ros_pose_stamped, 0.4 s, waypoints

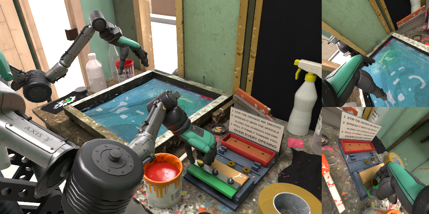R 514 -301 74, -1 1 -100, 69 -72 -1, 21, tips 14 21 124, 15 70 126, 7 44 68, -10 40 61, -22 41 55. L 556 125 234, 0 0 -100, -100 0 0, 96, tips 15 12 123, 21 -106 124, 4 -106 125, -13 -107 122, -28 -104 102. Base. Camera 119 -705 597, 48 72 -51, 81 -58 -7
right_pose: {position: {x: 0.5144, y: -0.3012, z: 0.0743}, orientation: {x: -0.928, y: -0.372, z: 0.002, w: 0.005}}
right_gripper: {position: 0.0205}
right_thumb: {thumb_x: 0.0141, thumb_y: 0.0211, thumb_z: 0.1244}
right_index: {index_x: 0.0150, index_y: 0.0696, index_z: 0.1258}
right_middle: {middle_x: 0.0066, middle_y: 0.0437, middle_z: 0.0679}
right_ring: {ring_x: -0.0099, ring_y: 0.0402, ring_z: 0.0613}
right_little: {little_x: -0.0222, little_y: 0.0406, little_z: 0.0549}
left_pose: {position: {x: 0.5555, y: 0.1249, z: 0.2337}, orientation: {x: 0.707, y: -0.707, z: -0.001, w: 0.001}}
left_gripper: {position: 0.0960}
left_thumb: {thumb_x: 0.0150, thumb_y: 0.0120, thumb_z: 0.1231}
left_index: {index_x: 0.0211, index_y: -0.1057, index_z: 0.1242}
left_middle: {middle_x: 0.0040, middle_y: -0.1062, middle_z: 0.1253}
left_ring: {ring_x: -0.0126, ring_y: -0.1069, ring_z: 0.1215}
left_little: {little_x: -0.0281, little_y: -0.1044, little_z: 0.1022}
base: {forward: 0.0000, left: 0.0000, turn_left: 0.000}

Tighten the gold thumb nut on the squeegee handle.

right_pose: {position: {x: 0.5146, y: -0.3014, z: 0.0747}, orientation: {x: -0.928, y: -0.372, z: 0.001, w: 0.005}}
right_gripper: {position: 0.0117}
right_thumb: {thumb_x: 0.0147, thumb_y: 0.0277, thumb_z: 0.1244}
right_index: {index_x: 0.0152, index_y: 0.0647, index_z: 0.1255}
right_middle: {middle_x: 0.0066, middle_y: 0.0437, middle_z: 0.0743}
right_ring: {ring_x: -0.0099, ring_y: 0.0400, ring_z: 0.0659}
right_little: {little_x: -0.0210, little_y: 0.0393, little_z: 0.0597}
left_pose: {position: {x: 0.5559, y: 0.1245, z: 0.2338}, orientation: {x: 0.707, y: -0.707, z: 0.000, w: 0.000}}
base: {forward: 0.0001, left: -0.0003, turn_left: 0.001}
